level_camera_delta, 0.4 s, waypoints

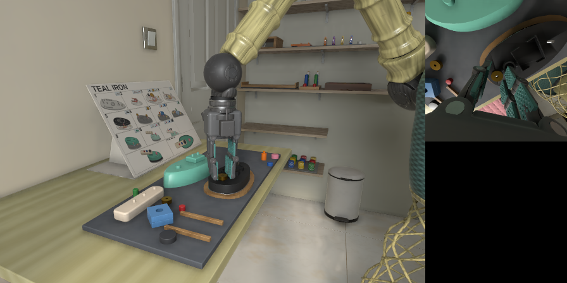R 21 233 623, -1 100 0, 97 1 23, 30. Camera 306, 0 25 97, 100 0 0

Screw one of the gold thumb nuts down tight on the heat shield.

R501501500500391500500
